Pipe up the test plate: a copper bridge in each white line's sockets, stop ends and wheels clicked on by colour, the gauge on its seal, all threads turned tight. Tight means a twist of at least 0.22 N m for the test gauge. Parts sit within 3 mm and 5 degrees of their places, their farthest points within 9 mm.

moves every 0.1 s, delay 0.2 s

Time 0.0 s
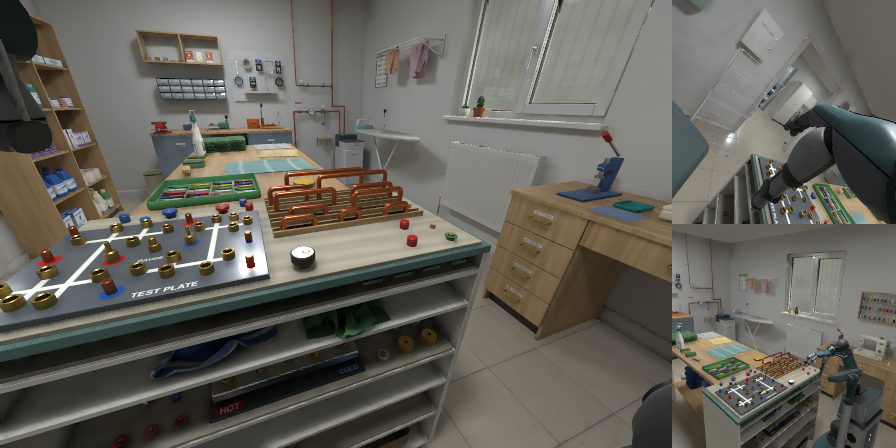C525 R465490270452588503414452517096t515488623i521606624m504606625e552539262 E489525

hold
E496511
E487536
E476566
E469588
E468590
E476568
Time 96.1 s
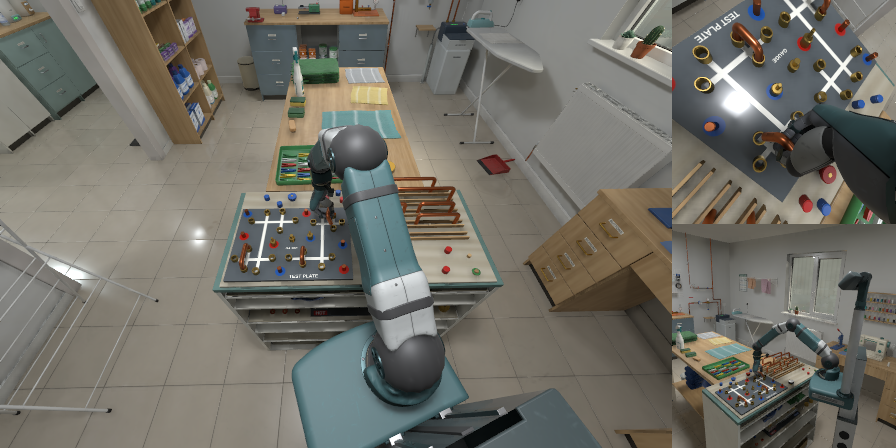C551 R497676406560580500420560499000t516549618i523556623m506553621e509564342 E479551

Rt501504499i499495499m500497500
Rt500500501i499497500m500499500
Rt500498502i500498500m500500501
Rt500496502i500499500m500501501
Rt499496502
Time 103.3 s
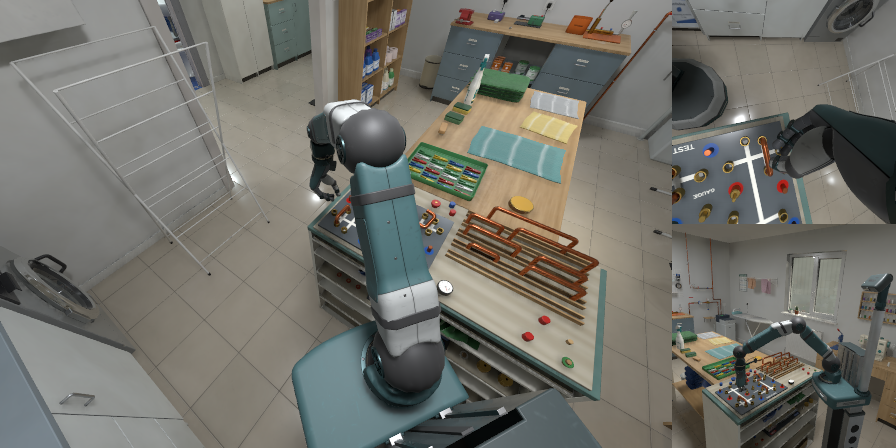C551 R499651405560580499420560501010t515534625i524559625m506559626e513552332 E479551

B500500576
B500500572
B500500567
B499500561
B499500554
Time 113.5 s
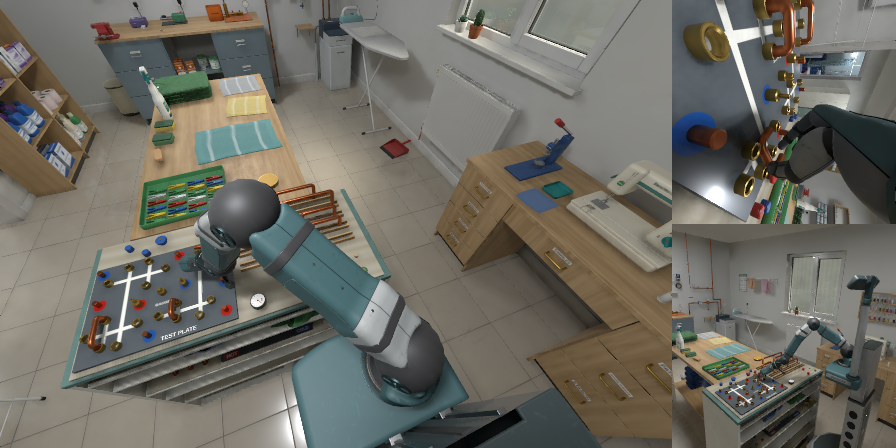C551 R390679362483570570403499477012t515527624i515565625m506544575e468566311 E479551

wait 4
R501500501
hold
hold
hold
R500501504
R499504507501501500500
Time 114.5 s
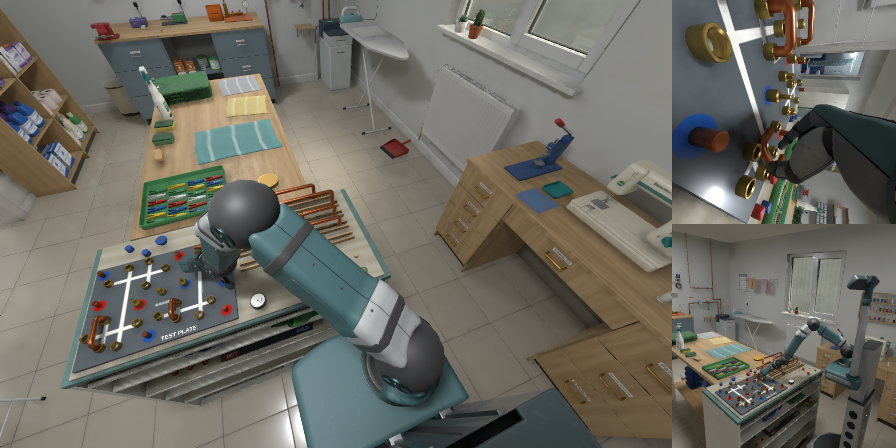C551 R390679362482570570403498477012t515527624i515565625m506544575e468566311 E479551

R498507509
R498508509
R498508508
R498507507
R498505505500500500500
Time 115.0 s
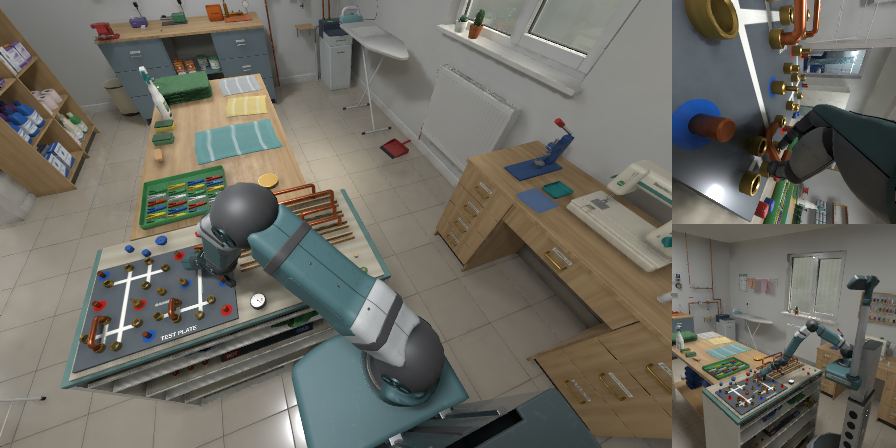C551 R389682366483569571402499478012t515527624i515565625m506544575e467569313 E479551

R499503503
R500501501500500500500
hold
Rt500506500i500495500
hold
Ri500495500
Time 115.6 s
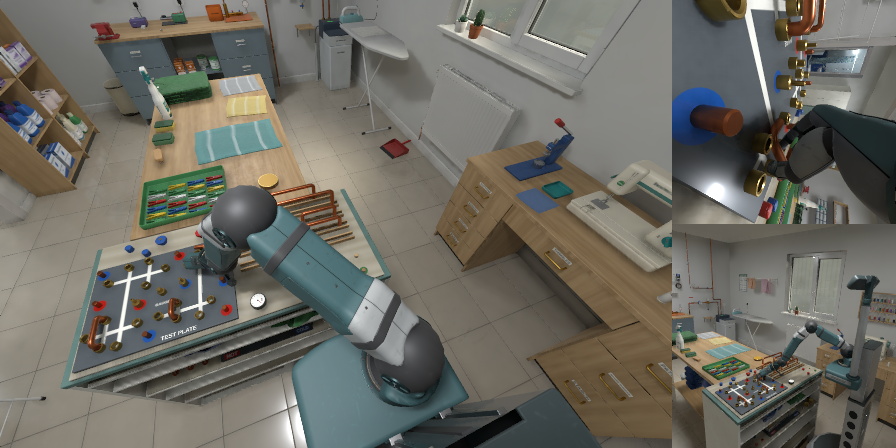C551 R388684367484569571402499479012t515527624i515565625m506544575e466572314 E479551

Rt500505500i500495500
Rt500505500i501494500
Rt501503499i501496499m500500499
Rt501507497i502492497m500500497
Rt501512496i502488495
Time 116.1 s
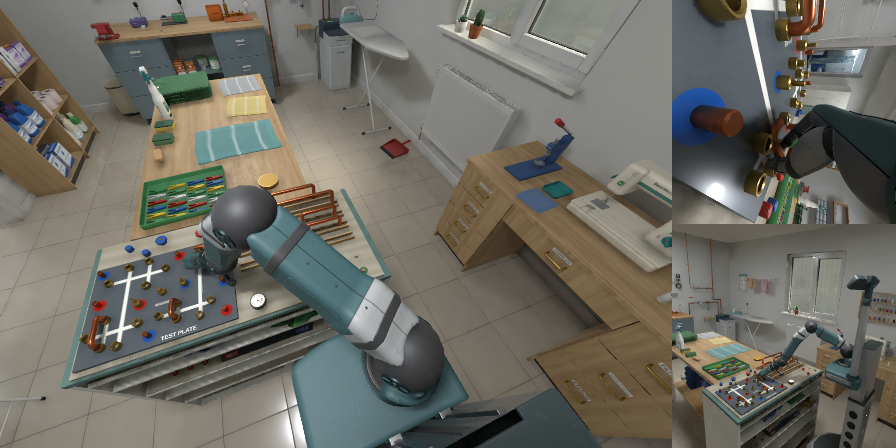C551 R388684367484569571402499479003t515533625i515560626m506544575e466572314 E479551

R501500501t501513495i502488495m500500497
Rt501514496i501488496m500500497
R500500500m500500497
Rm500500497
Rt502512496i502487495m500500497
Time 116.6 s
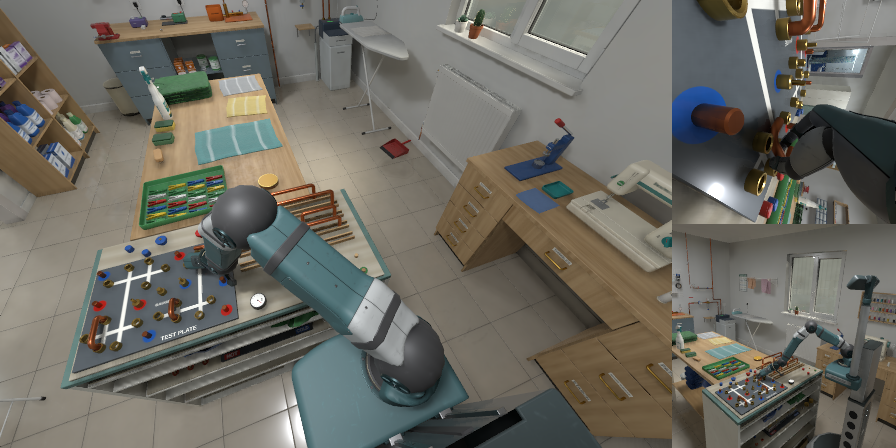C551 R389684368484569571402499479002t515534624i516558625m506544571e466572314 E479551

hold
Rm500500497
hold
Rt502513496i502488496m500500497
R500499500
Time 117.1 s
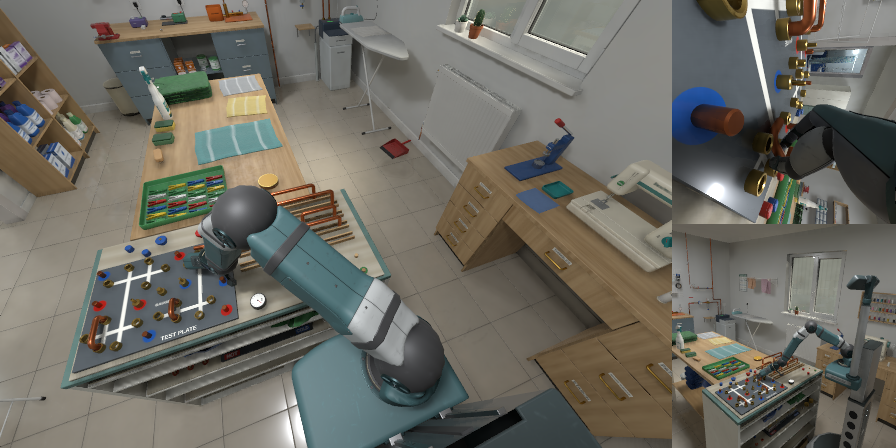C551 R388684368484569571402499479002t515534624i516558625m506544566e466572314 E479551

R500496500
R500492500m500501499
R500490500
R501490500
R501492500
R500494500
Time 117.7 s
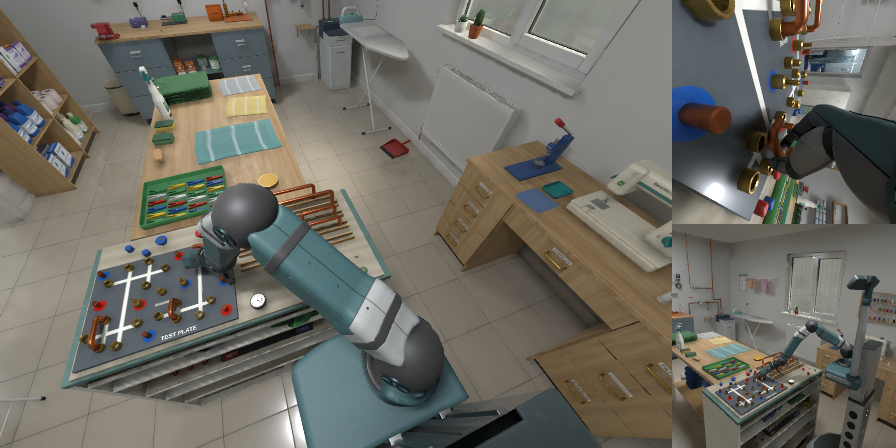C551 R388681368484569571402499479002t515534624i516558625m506545563e466570313 E479551

R500497500
hold
hold
R500496500
R500492500
R501489500
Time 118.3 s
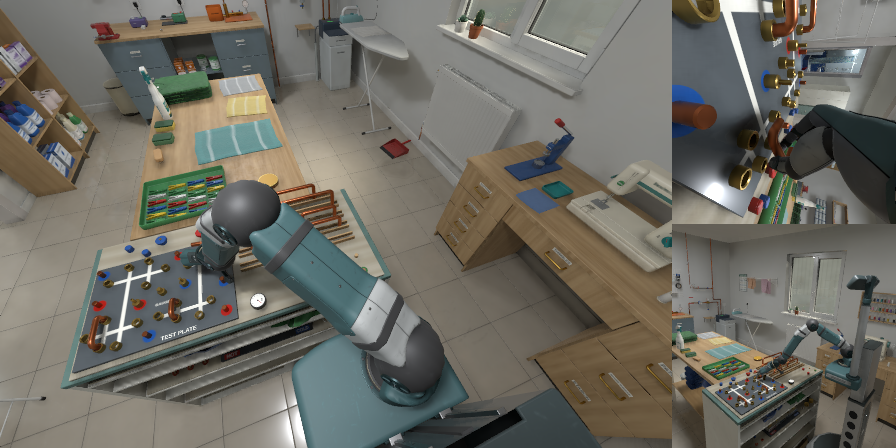C551 R388679367484569571402499479003t515534624i516558625m506545563e467568313 E479551

R501488500
R500488500
R500488500
R500484500
R500481500
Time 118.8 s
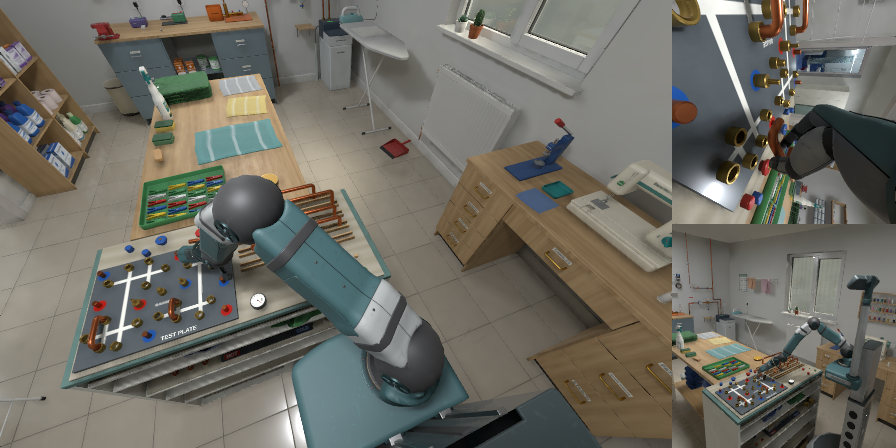C551 R388674367484569571402499479003t515534624i516558625m506545563e469564312 E479551

R501477500
R500474500
R500471501
R502472500498501498500
R508480498492504494500
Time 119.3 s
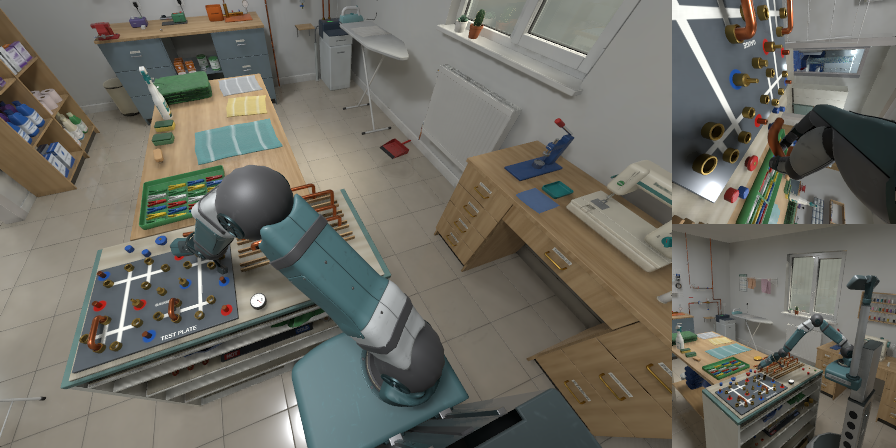C551 R388663367484569571402499479003t515534624i516558625m506545563e474558309 E479551

R516489495485507490500
R527498491479511485500
R536504487475514481500
R541508485474517479500
R543511484475519478500
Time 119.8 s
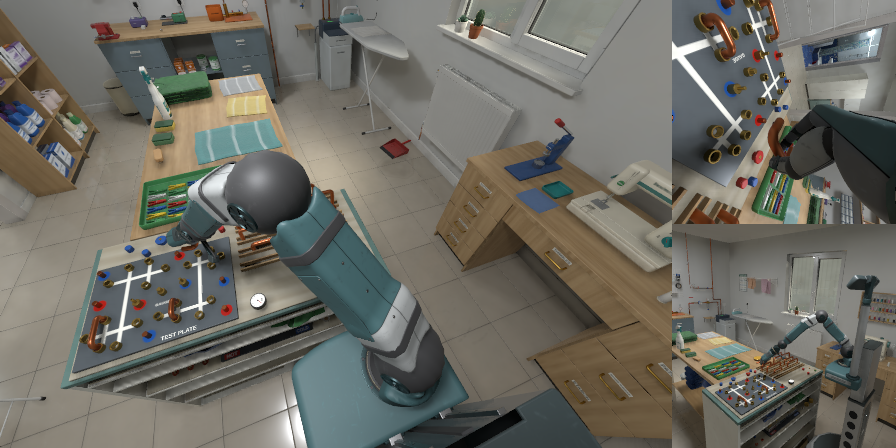C551 R394655365496580560401507485003t515534624i516558625m506545563e480550306 E479551

R543513485476520477500
R543514485478521476500
R543514485479521475500
R544515485480521474500
R543516485482522474500
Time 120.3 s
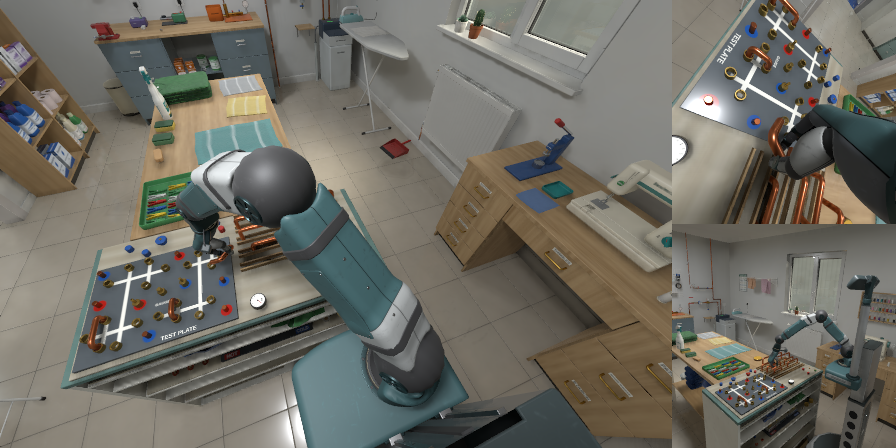C551 R417661355542590513409542506003t515534624i516558625m506545563e481552309 E479551

R543517485484522473500
R542519485485522472500
R541521485486521471500
R536522487487519472500
R529523489489516474500
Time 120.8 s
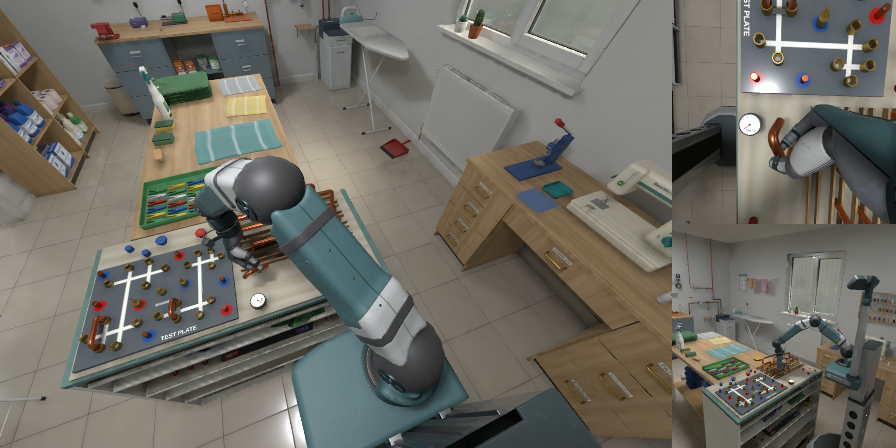C551 R444668344574553459449584516002t515534624i516558625m506545563e476563319 E479551

R518521493492512480500
R509519497495507486500
R503513498497504491500
R501507499498502495500
hold
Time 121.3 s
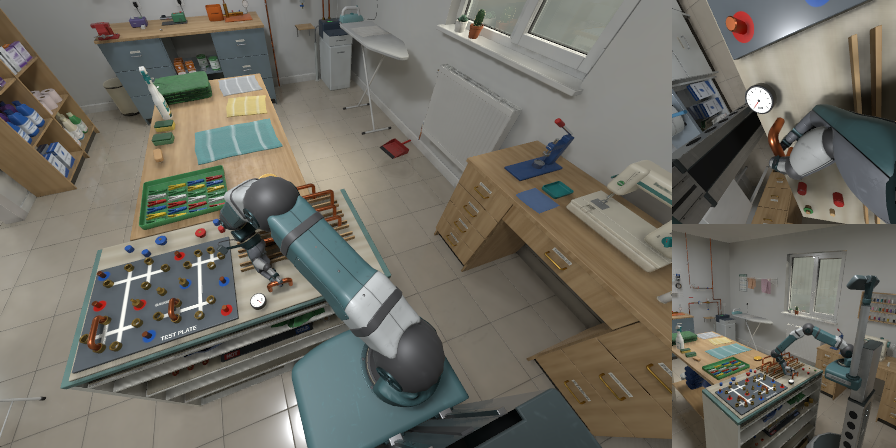C551 R456677338573514434488599508002t515534624i516558625m506545563e471582329 E479551

R500501500
hold
hold
hold
R500502500499498502500
R499504500498496503500
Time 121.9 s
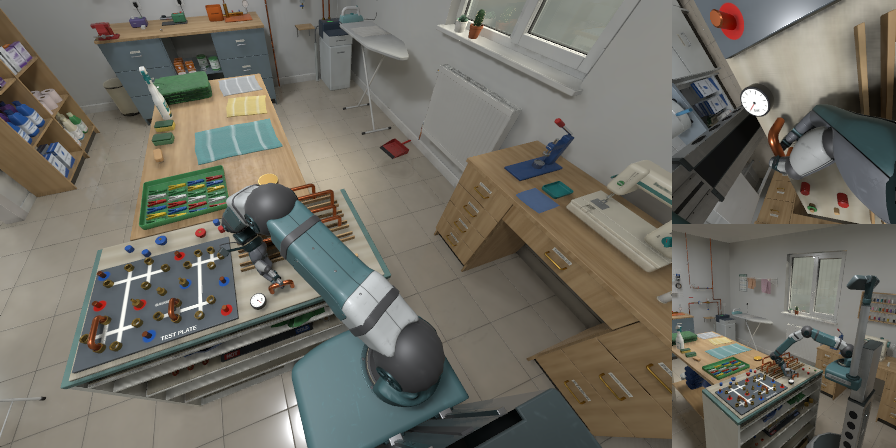C551 R457679338572507431495600505002t515534624i516558625m506545563e470585330 E479551

R499505500498497502500
R500505500
R501504500
R501503500
R500502500
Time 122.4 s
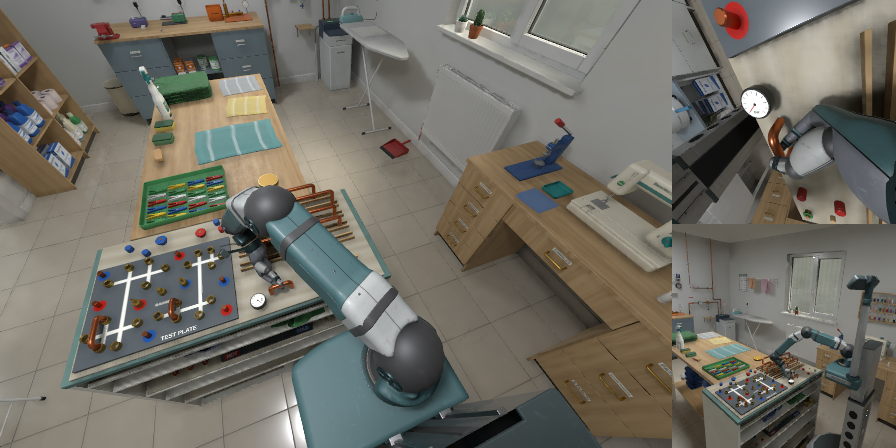C551 R457681338575508434492600503002t515534624i516558625m506545563e470587330 E479551

R500502500
hold
hold
R500500500
hold
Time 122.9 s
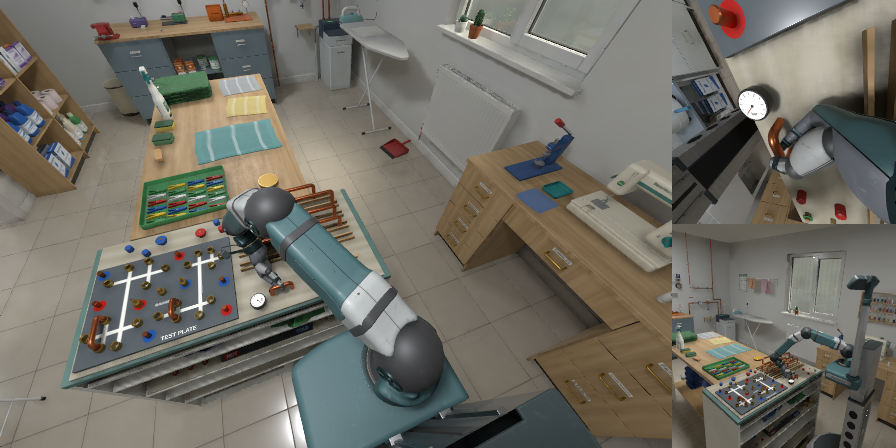C551 R457683338575508434492600503002t515534624i516558625m506545563e469588331 E479551

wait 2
Rt501507498i501494498
Rt500501500i500499500
Rt500498500i500502500
Rt500496500i500504500
Rt500493500i499506500m500500502
Rt500495500i499506499m500499506
Rm500499504
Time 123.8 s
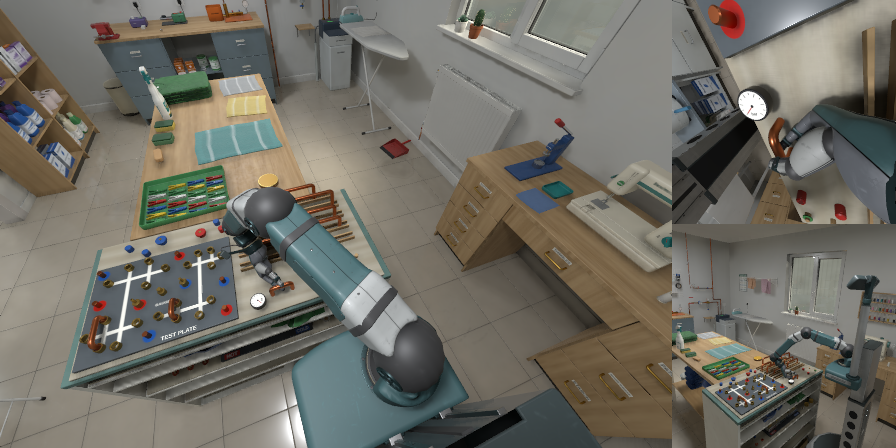C551 R457683338575508434492600503006t515532624i516561626m506545563e469588331 E479551

Ri500501500m500498505
Rm500499504
Rm500499504
hold
Rm500500502
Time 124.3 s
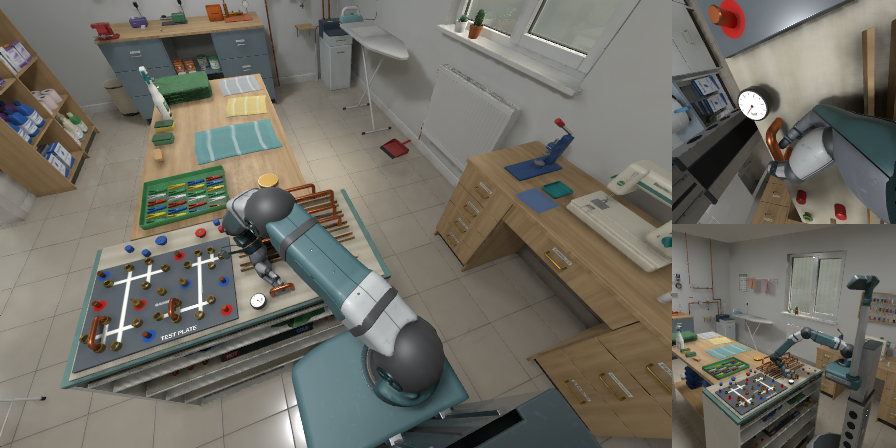C551 R456683338575508434492600503013t515527624i515567625m507543570e469588331 E479551

hold
Rm500501502
R498500502
R494498505
R490497508
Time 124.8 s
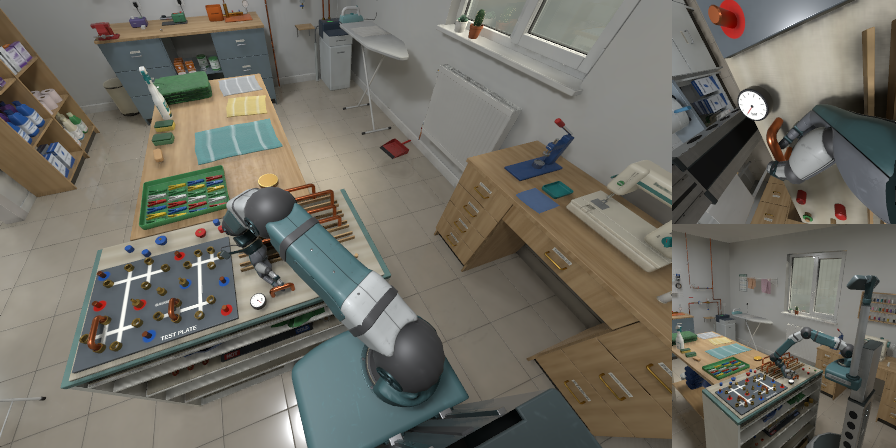C551 R456683338575508434492600503013t515527624i515567625m507543573e469588331 E479551

R487497511
R488492511
R491483508
R495471505
R498459502
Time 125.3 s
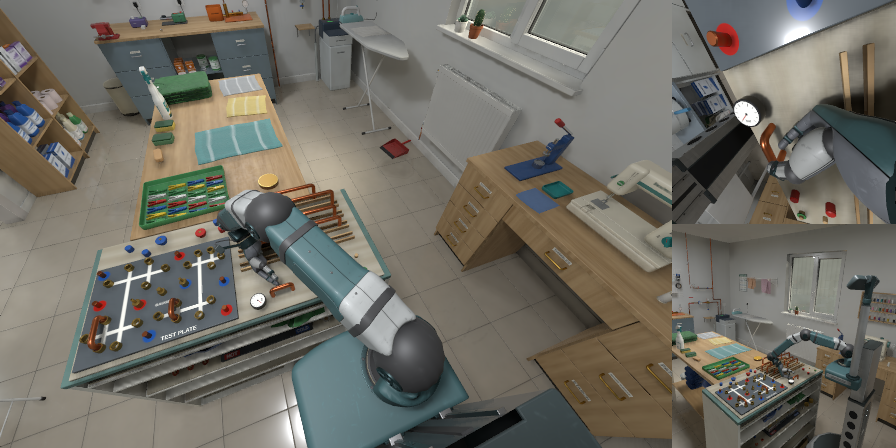C551 R451681342575508434492600503013t515527624i515567625m507543574e469592331 E479551

R500454500
R500456500
R500465500
R500476500
R500487500
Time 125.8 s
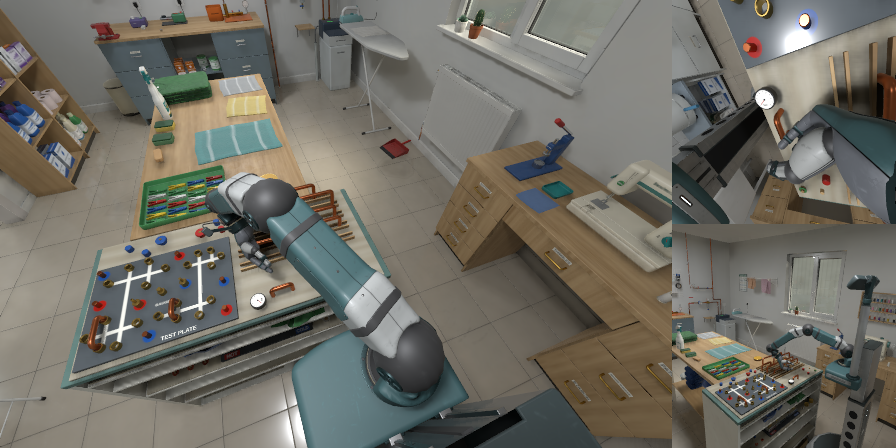C551 R450660344575508434492600503013t515527624i515567625m507543574e471580329 E479551

hold
hold
hold
Rt500499501i500502501
Rt500491502i500512502m499501512
Rt500477502i502524502m498510532
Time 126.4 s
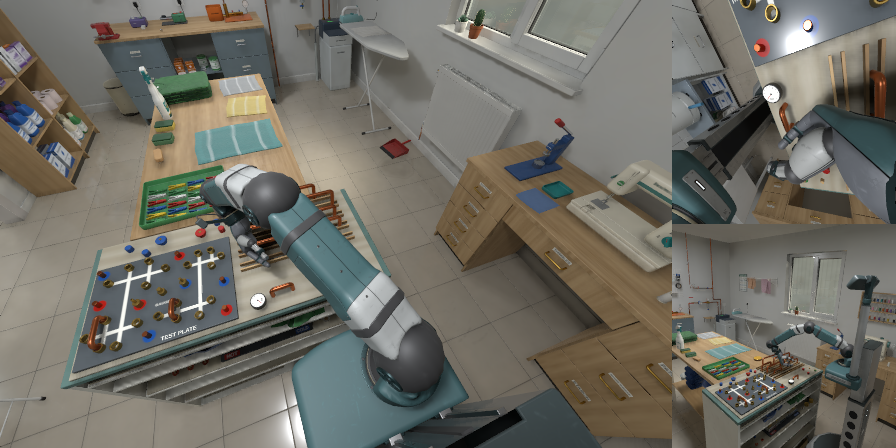C551 R450654344575508434492600503013t515527624i515566625m507543574e473576327 E479551

Rt500468499i506531499m498541546
Rt500471497i506525497m499553537
Ri506514496m502544517
Ri504506498m502527502
Rm502513499
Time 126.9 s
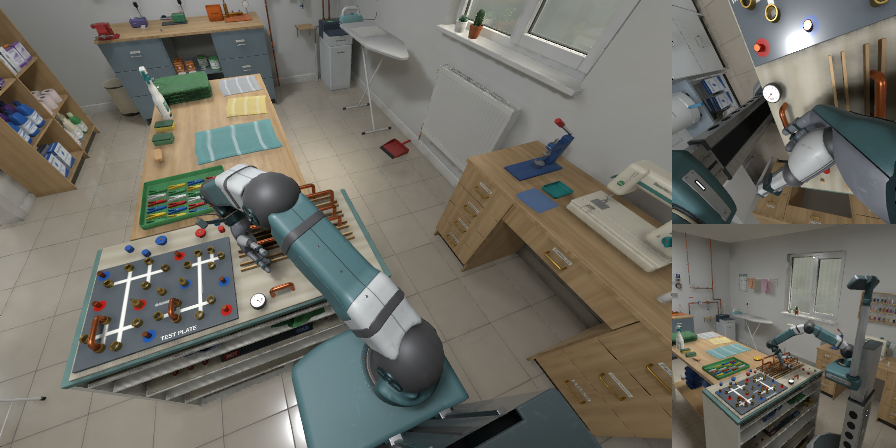C551 R450654344575508434492600503078t515496625i520600626m504579623e473577327 E479551

hold
R500499500
R500495500m500501500
R500489500
R501481500
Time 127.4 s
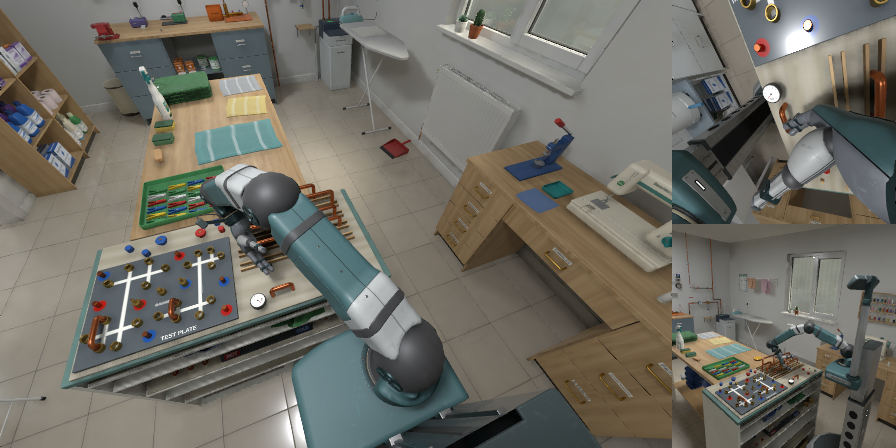C551 R450654344575508434492600503096t515488623i524606624m507606626e473577327 E479551

R501476500
R500479500
R500485500
R500493500
hold
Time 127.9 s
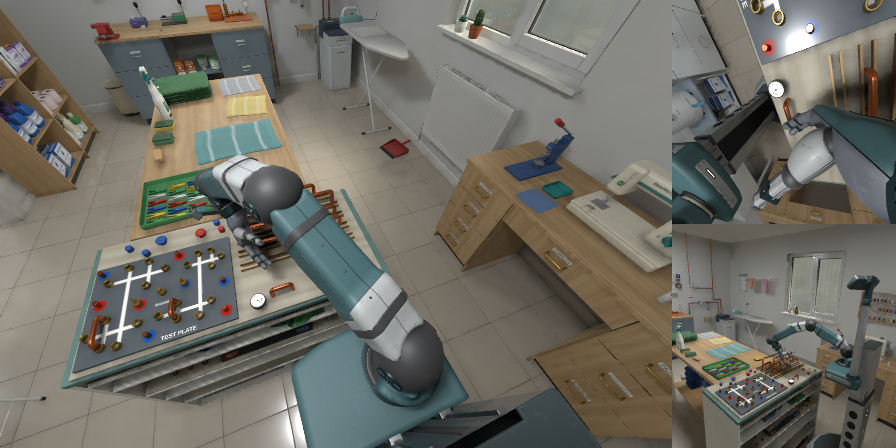C551 R450644344575508434492600503096t515488623i524606624m507606626e474572326 E479551

hold
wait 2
B500500503
B500500509
B500500517
B500500525
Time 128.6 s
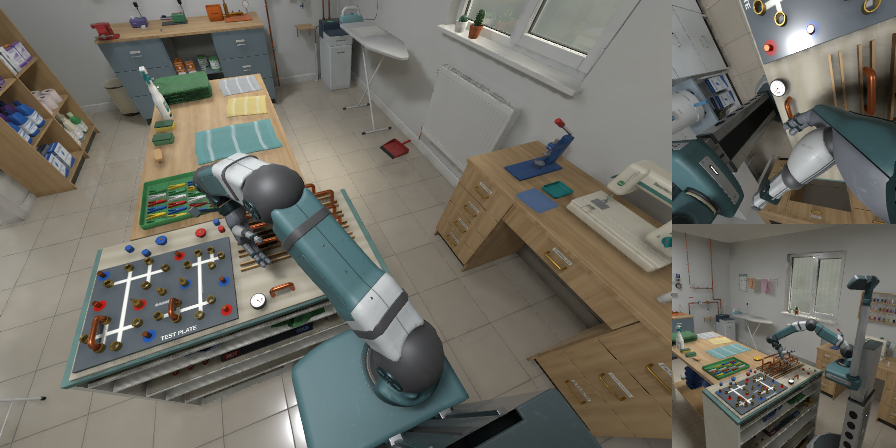C551 R450643344575508434492600503096t515488623i524606624m507606626e475571325 E479551

R499500499 B500500532
B500500538
B500500544
B500500550
B500500555
